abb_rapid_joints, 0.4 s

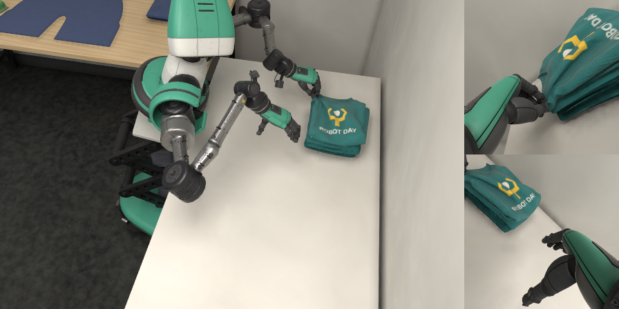R joints 116 83 -64 141 86 -91 57, 420 -232 171, 0 0 -100, 100 0 0, 96, tips 15 -12 123, 21 106 124, 4 106 125, -12 107 122, -28 101 104. L joints 107 41 -87 125 37 -89 79, 557 67 81, 31 9 -95, -95 5 -31, 0, tips 19 -50 123, 21 -62 127, 5 -45 123, -13 -51 122, -28 -52 110. Torso joints 119. Base. Camera 349 -1288 1268, -5 65 -75, 100 7 0
T_ROB_R: MoveAbsJ [116.2,82.6,-64.4,140.7,86.0,-91.2,57.2], vmax, fine, tool0;
T_ROB_R: g_MoveTo 96.0;
T_ROB_R: Set_thumb [14.9,-12.1,123.0];
T_ROB_R: Set_index [21.1,105.9,124.1];
T_ROB_R: Set_middle [3.9,106.3,125.3];
T_ROB_R: Set_ring [-12.4,106.7,121.9];
T_ROB_R: Set_little [-27.5,101.3,103.9];
T_ROB_L: MoveAbsJ [107.3,41.5,-86.8,125.5,36.5,-89.0,79.3], vmax, fine, tool0;
T_ROB_L: g_MoveTo 0.0;
T_ROB_L: Set_thumb [18.5,-49.7,123.5];
T_ROB_L: Set_index [20.8,-61.7,127.1];
T_ROB_L: Set_middle [4.8,-44.7,122.9];
T_ROB_L: Set_ring [-12.9,-50.6,122.0];
T_ROB_L: Set_little [-28.4,-52.5,109.8];
Set_torso [118.8];
Set_base [0.0,0.0,0.0];

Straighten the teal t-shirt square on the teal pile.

T_ROB_R: Set_thumb [14.9,-12.2,123.3];
T_ROB_R: Set_index [20.6,105.8,124.6];
T_ROB_R: Set_middle [3.9,106.5,125.3];
T_ROB_R: Set_ring [-12.4,106.8,121.8];
T_ROB_R: Set_little [-28.2,104.3,102.0];
T_ROB_L: g_MoveTo 44.7;
T_ROB_L: Set_thumb [14.9,-16.3,123.6];
T_ROB_L: Set_index [20.5,-77.6,124.6];
T_ROB_L: Set_middle [3.7,-77.1,125.1];
T_ROB_L: Set_ring [-12.4,-74.8,121.2];
T_ROB_L: Set_little [-27.8,-77.5,109.7];
